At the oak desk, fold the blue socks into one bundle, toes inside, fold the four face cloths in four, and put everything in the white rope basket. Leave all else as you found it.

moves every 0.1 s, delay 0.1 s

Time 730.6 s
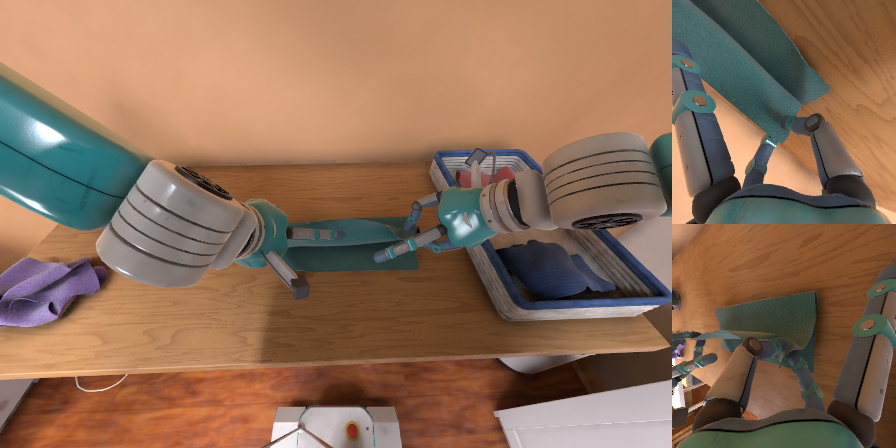C548 R530578312449576540546564438000t500495621i598500606m500509622r403500607e618504268 L474577310509579561499561421000t500503620i598500607m500492621r401500606e411494292 E500548

R500511487508495497500 L498511488504498502500e539492506
R500510489506496498500 L499510489504499502500e529500501
R500508491505497498500 L500509491503499501500e522504499
R501506493504498499500 L500506493502499501500e514505498
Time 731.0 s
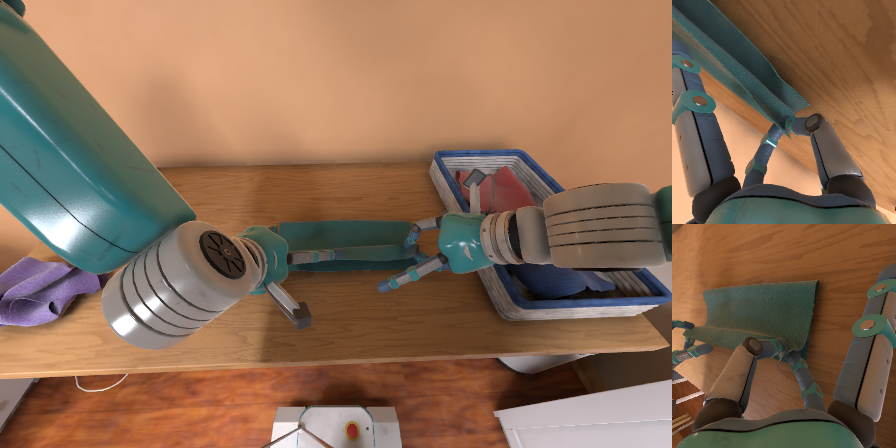C548 R530583307449574545553568449000t500495621i598500606m500509622r403500607e618510263 L474582306506575566500566425000t500503620i598500607m500492621r401500606e429488296 E500548

L500503495e507503499
hold
hold
hold
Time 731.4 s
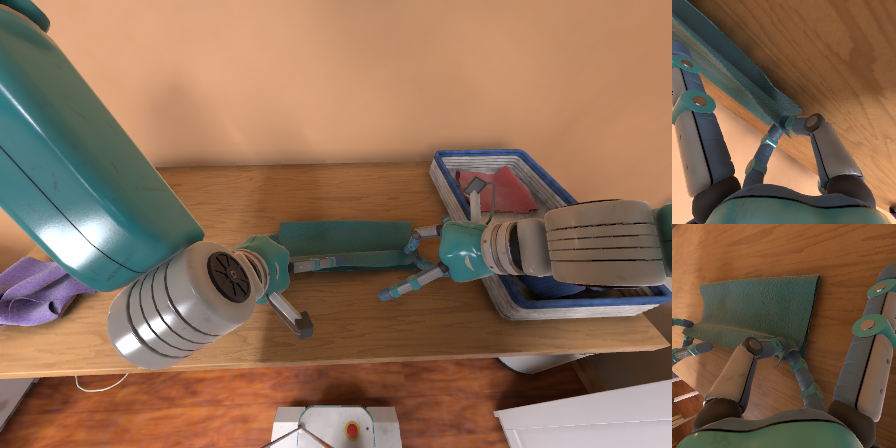C548 R530584306449573546554569451000t500495621i598500606m500509622r403500607e618512261 L474583304505574567500567426000t500503620i598500607m500492621r401500606e433489295 E500548

R500499499
Rt500486501m500501501
Rt500484501
Rt500482501
Rt500484501
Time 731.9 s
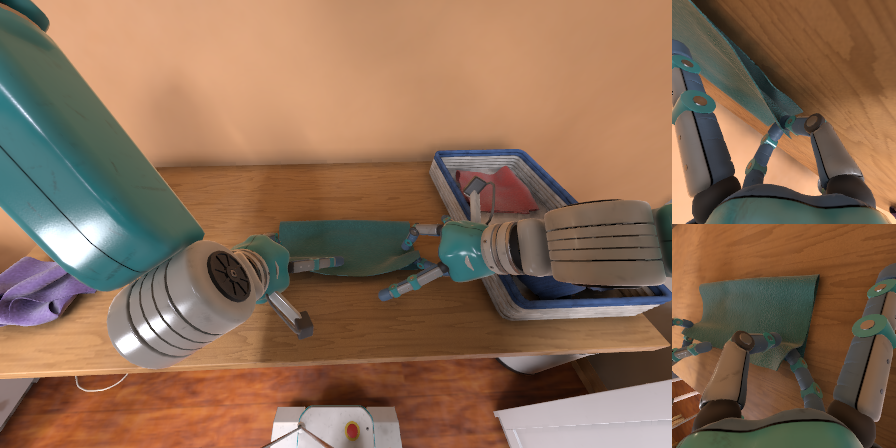C548 R530584306449573546554569451012t500484622i598500606m500509623r403500607e618512261 L474583304505574567500567426000t500503620i598500607m500492621r401500606e433489295 E500548

Rt500489501
hold
hold
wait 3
Lt500509503m500490501
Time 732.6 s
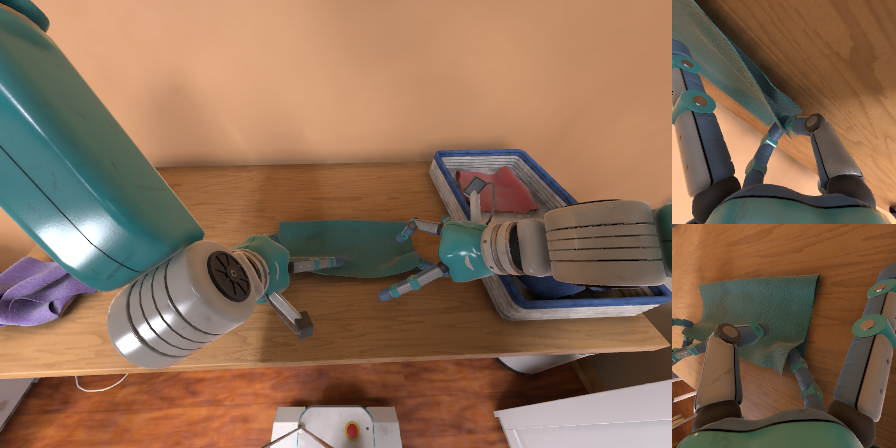C548 R530584306449573546554569451026t500470623i598500606m500509623r403500607e618512261 L474583304505574567500567426000t500503620i598500607m500492621r401500606e433489295 E500548

Lm500490500
hold
Lm500488501
Lm500486502
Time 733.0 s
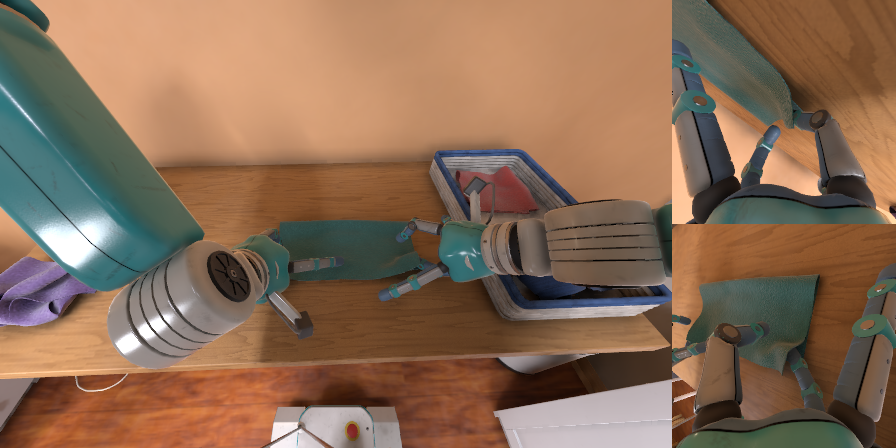C548 R530584306449573546554569451026t500470623i598500606m500509623r403500607e618512261 L474583304505574567500567426014t500511623i598500607m500484621r401500606e433489295 E500548

Lm500488502
Lm500492501
hold
hold
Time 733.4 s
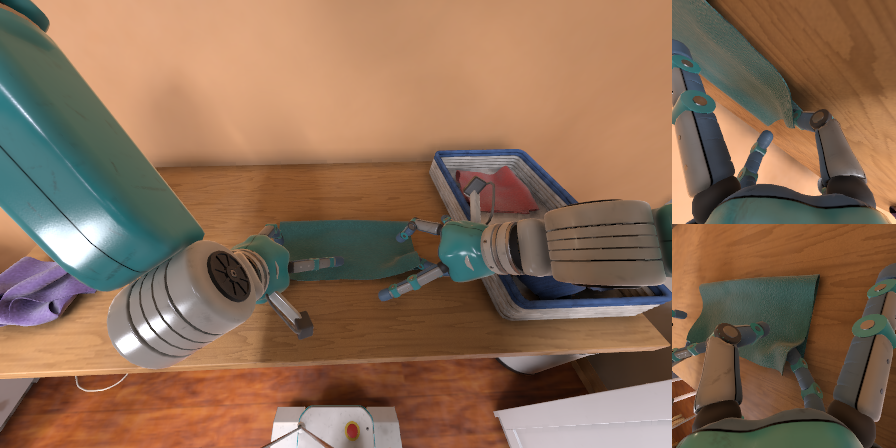C548 R530584306449573546554569451026t500470623i598500606m500509623r403500607e618512261 L474583304505574567500567426027t500512623i598500607m500471623r401500606e433489295 E500548

hold
R504498495 L500498493
R509497491 L499497487
R513495488 L499495482
R515490487 L499490481
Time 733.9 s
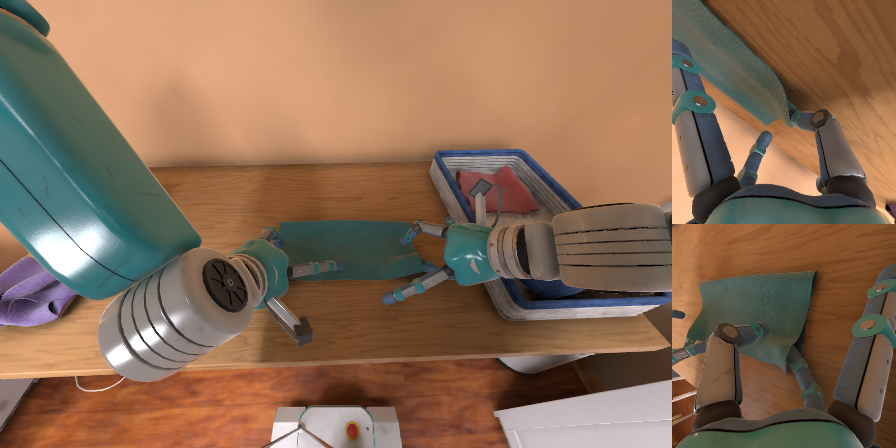C548 R533583303449573546554569451026t500470623i598500606m500509623r403500607e622511258 L474583301505574567500567426028t500512623i598500607m500471623r401500606e433490295 E500548

R515481486 L497481481498500500500
R513474487 L495473483497500500500
R508475492497504499500 L494474489496499500500
R502479497494508500500 L494478496495500501500
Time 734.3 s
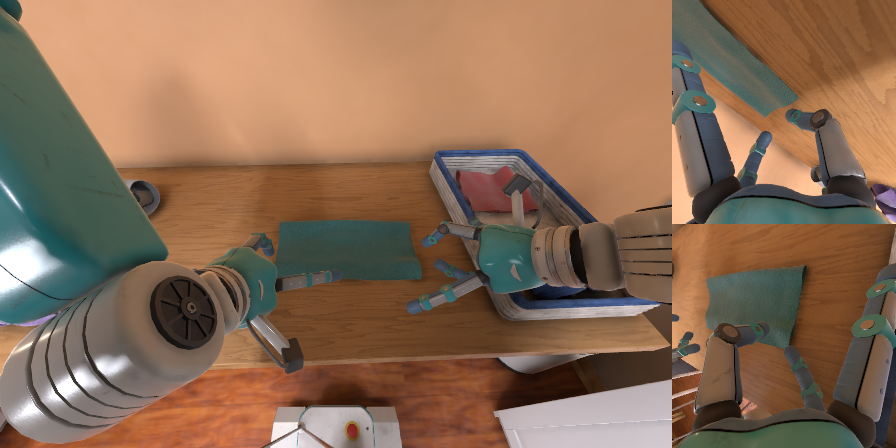C548 R538577299449573546554569451026t500470623i598500607m500509623r403500607e627506255 L473576294505576565500565424028t500512623i598500607m500471623r401500606e432486296 E500548

R498483500492511500500 L493481501494500501500
R496484501491513500500 L492483502494500500500
R493485501491513501500 L491484502494500500500
R492486501491513501500 L490484503494500500500
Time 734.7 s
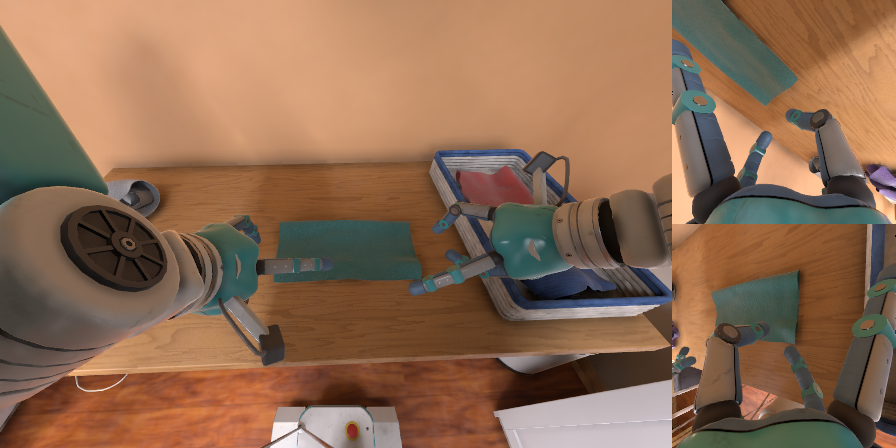C548 R538569298456578545545562436026t500470623i598500606m500509623r403500607e628502258 L470568293505581558500558419028t500512623i598500607m500471623r401500606e427476298 E500548

R492487502491513500500 L490486504494499500500
R492488502491513500500 L489487504494500501500e488476500
R491489502490514500500 L489488504495500501500
R491490502490514500500 L489489504495500500500
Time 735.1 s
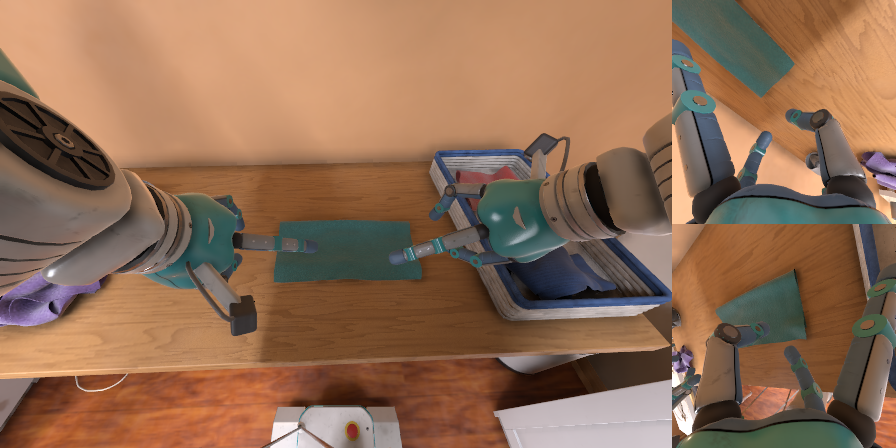C548 R535564299465584542530552420026t500470623i598500606m500509623r403500607e623503263 L465562295504586551500551414028t500512623i598500607m500471623r401500606e421466299 E500548

R490491503491513500500 L488490505494500500500
R490493503491513500500 L487491505494500501500
R491494503491513500500 L487492505494500501500
R492496503491513500500 L488494505494499500500
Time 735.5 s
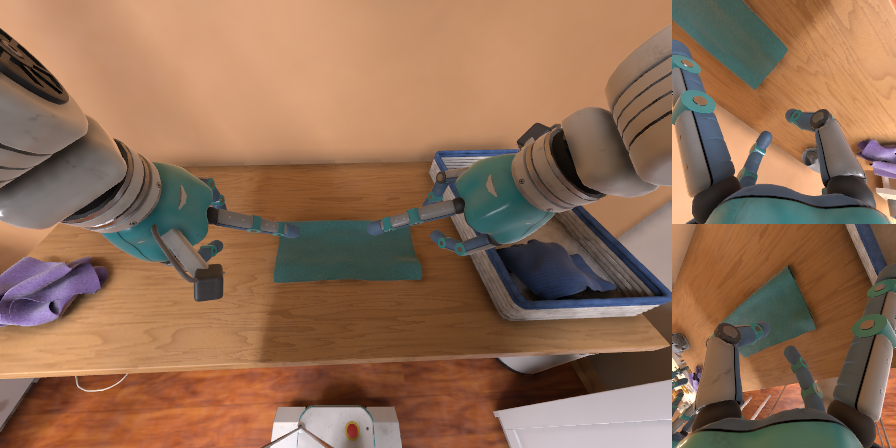C548 R531561301473589535512540409026t500470623i598500606m500509623r403500607e617505269 L460558297504590543499543410028t500512623i598500607m500471623r401500606e414457297 E500548

R492497503493514501500 L488495505495498500500
R492499502494515501500 L488495505496497500500e485492495
R492499502495515501500 L489496505496497500500e482495495
R492499502496516500500 L489497505496497500500e482499494
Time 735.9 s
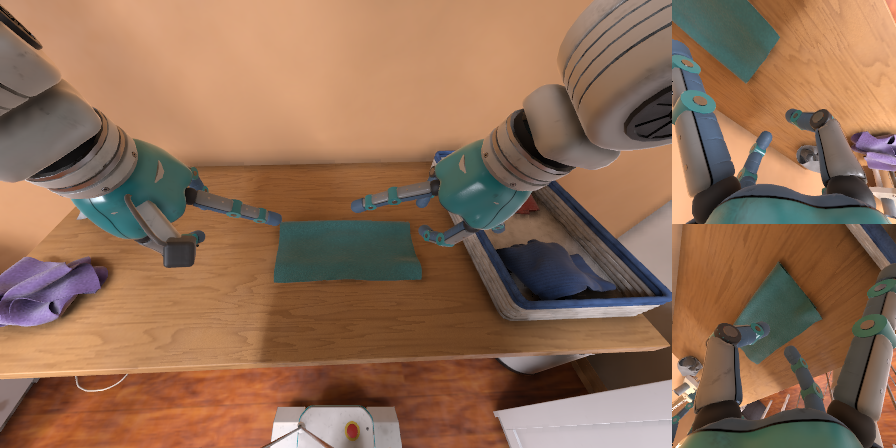C548 R528560302479593530492529405026t500470623i598500606m500509623r402500607e610508272 L455556299503593536502536407028t500512623i598500607m500471623r401500606e408452295 E500548

R493499502496516500500 L488497505496497500500e485496494
R493498502496515501500 L487496505496496499500e490493494
R492498502496515501500 L487496506497496499500e491491495
R492499502496516501500 L487497506496497500500e487496494
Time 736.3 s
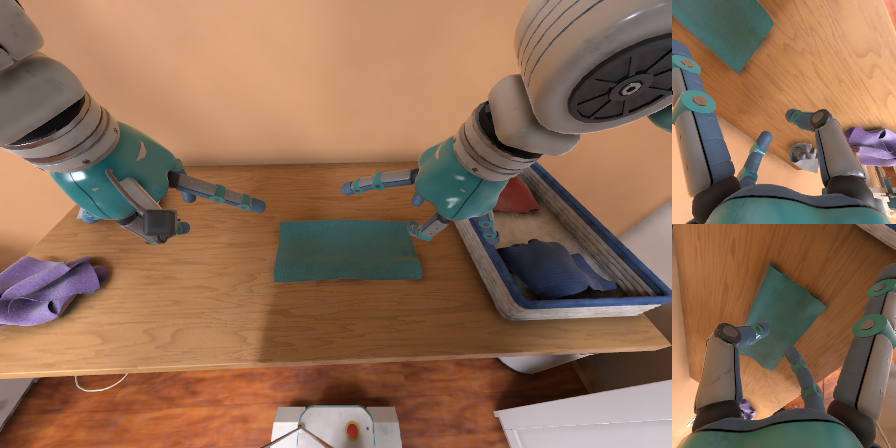C548 R525560303485595528469523408026t500470623i598500606m500509623r402500607e604511274 L449555301502595530507530405028t500512623i598500607m500471623r401500606e402449292 E500548

R492499503496515501500 L487497507496497500500e484500493
R492499503495515501500 L487497507496496500500e485499493
R492498503495516500500 L487496507497496500500
R493498503496516500500 L488497506497497500500e489498494
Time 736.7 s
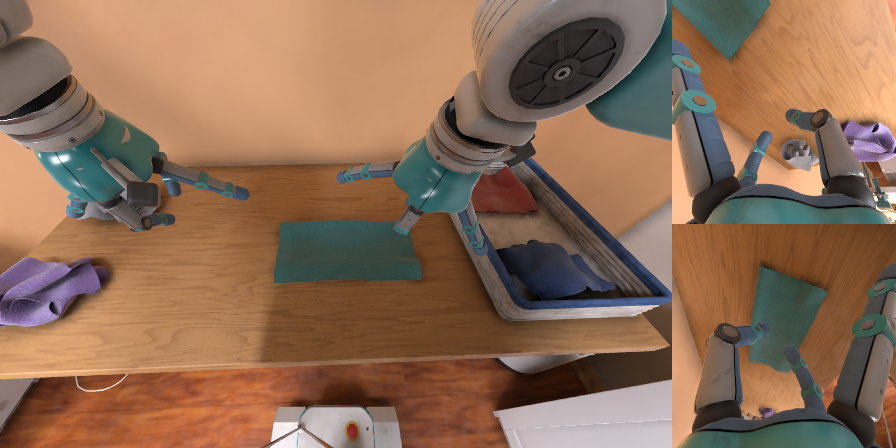C548 R521560305490596524448516416026t500470623i598500606m500509623r402500607e597515275 L443555305500597524512524404028t500512623i598500607m500471623r401500606e396448290 E500548

R492498503496515501500 L487497507496497500500e486501493
R492499503496515501500 L486497507496496499500
R492499503496515501500 L486497507496496499500
R492498503496515501500 L486497507496496500500e491500494
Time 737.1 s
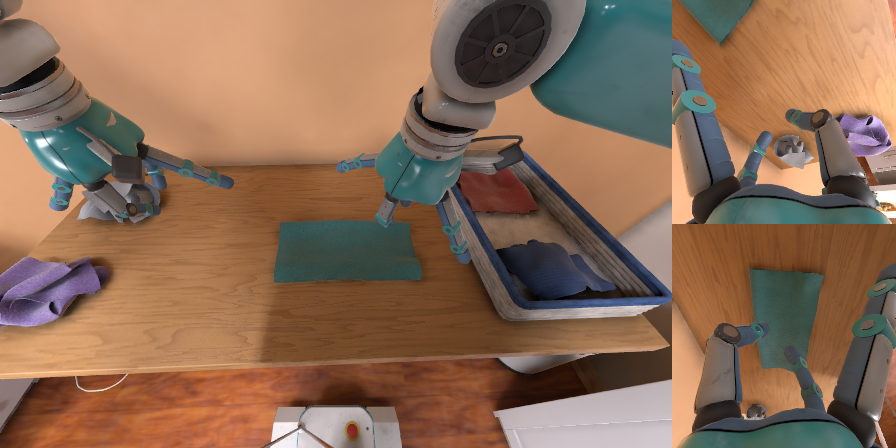C548 R518560306495598520430510430026t500470623i598500606m500509623r402500607e590517276 L437554308500598519518519403028t500512623i598500607m500471623r401500606e390448287 E500548

R492499503496516500500 L486498508496497500500e487505493
R492499503496516500500 L485498508496497500500e490503494
R492498503496516501500 L484497508497496500500e493500495
R493499503496515501500 L486498508497496500500
